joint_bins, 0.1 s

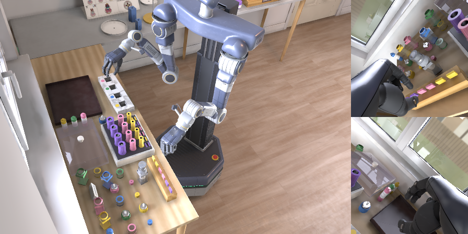R joints 90 -8 -35 140 40 -88 -36, 362 -330 232, 41 -3 -91, 91 -7 41, 42, tips 15 18 124, 24 75 126, 6 75 125, -10 40 66, -22 39 60. L joints 4 16 -4 112 3 -83 -19, 510 204 168, 17 17 -97, -95 27 -12, 7, tips 15 -31 124, 15 -62 125, 6 -44 75, -10 -40 66, -21 -39 60. Torso joints 589. Base. Camera 1263 761 1442, -55 -39 -74, -64 77 7

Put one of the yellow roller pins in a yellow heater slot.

127 129 138 127 136 126 125 111 128 128 128 128 128 128 128 128 128 128 128 128 128 128 128 122 127 123 124 123 134 133 25 128 128 128 128 128 128 128 128 128 128 128 128 128 128 128 129 128 128 128
